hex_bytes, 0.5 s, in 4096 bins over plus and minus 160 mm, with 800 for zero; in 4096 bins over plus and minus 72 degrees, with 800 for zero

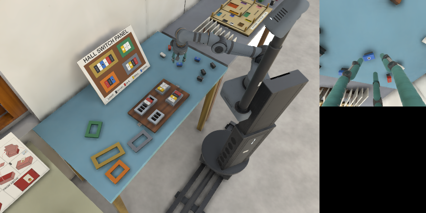R 150 1193 1250, 1 96 29, -88 15 -46, 64. Base. Camera 2219, 1 82 57, 100 -1 0

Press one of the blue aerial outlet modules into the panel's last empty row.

7A47549107E87F57A37F2800800800
